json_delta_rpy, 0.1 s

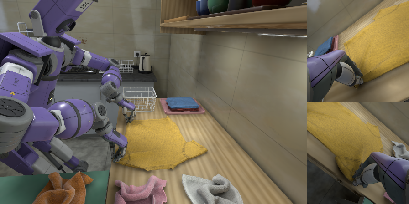R 357 -223 26, -20 -2 -98, 97 10 -20, 0, tips 15 42 126, 23 53 126, 3 51 127, -13 47 122. L 406 97 20, 0 0 -100, -100 -7 0, 0, tips 16 -40 126, 21 -54 126, 4 -53 126, -12 -47 122. Base. Camera 445 -836 528, 10 92 -38, 100 -9 4

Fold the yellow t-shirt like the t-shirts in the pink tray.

{"right": {"position": {"x": 0.0, "y": 0.0, "z": 3.1}}, "left": {"position": {"x": -0.2, "y": 0.1, "z": 1.0}, "rotation": {"roll": 0.1, "pitch": 0.5, "yaw": 0.0}}}
